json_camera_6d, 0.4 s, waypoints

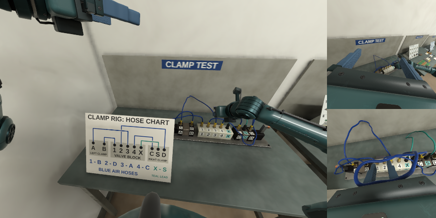R 285 26 564, 2 15 99, 100 0 -2, 30. L -103 -203 244, 66 -28 70, 74 42 -53, 110. Base. Camera 579, 0 -81 -58
{"right": {"position": [0.285, 0.026, 0.564], "rotation": [0.000, -0.989, 0.146, 1.000, -0.003, -0.019], "gripper": 0.030}, "left": {"position": [-0.103, -0.203, 0.244], "rotation": [0.142, -0.865, -0.481, 0.740, 0.416, -0.530], "gripper": 0.110}, "base": [0.000, 0.000, 0.000]}

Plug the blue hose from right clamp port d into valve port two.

{"right": {"position": [0.288, -0.014, 0.476], "rotation": [-0.111, -0.989, 0.096, 0.986, -0.097, 0.132], "gripper": 0.030}, "left": {"position": [-0.103, -0.203, 0.244], "rotation": [0.142, -0.865, -0.480, 0.740, 0.415, -0.529], "gripper": 0.110}, "base": [0.000, 0.000, 0.000]}
